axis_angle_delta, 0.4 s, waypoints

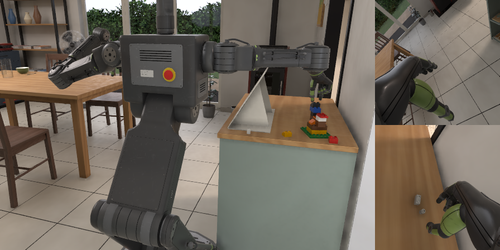R 554 -553 927, -2 1 -100, 83 -56 -2, 31, tips 15 15 124, 15 79 125, 6 43 74, -10 40 66, -21 39 59. L 388 444 1028, 0 0 -100, -100 0 0, 96, tips 15 12 123, 21 -106 124, 4 -106 125, -13 -107 122, -28 -104 102. Base. Camera -1017 -465 1265, 89 33 -31, 35 -94 0

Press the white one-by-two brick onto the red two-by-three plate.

right position: 5.8 -0.5 -5.5; rotation: 0.01 -0.01 1.00 20.7; gripper: 3.1; thumb: 0.0 0.0 0.0; index: 0.0 0.0 0.0; middle: 0.0 0.0 0.0; ring: 0.0 0.0 0.0; little: 0.0 0.0 0.0
left position: 0.0 0.0 0.0
base: 0.0 0.0 0.0
